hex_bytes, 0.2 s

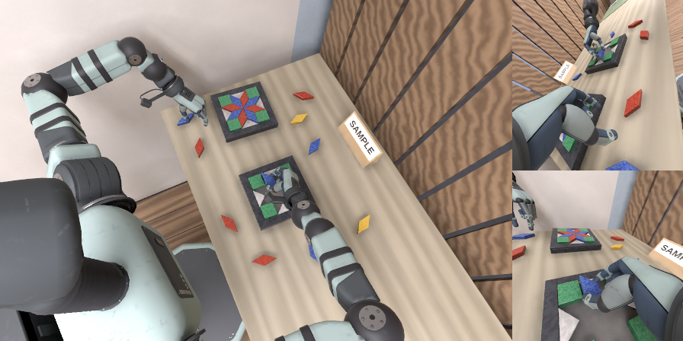R 45 853 314, -59 77 24, 38 0 92, 13, tips 13 21 104, 12 56 105, 6 37 53, -8 35 48. L -184 835 502, 1 99 -16, -95 6 29, 31, tips 12 -9 105, 13 -69 106, 5 -37 62, -8 -34 55. Base. Camera 906, 0 93 37, 100 0 0

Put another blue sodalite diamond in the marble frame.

800800800800800800FFF8008008008008008008008008008008008007369A17DE7A87049229DA800800800800800800800800800800800800800800800
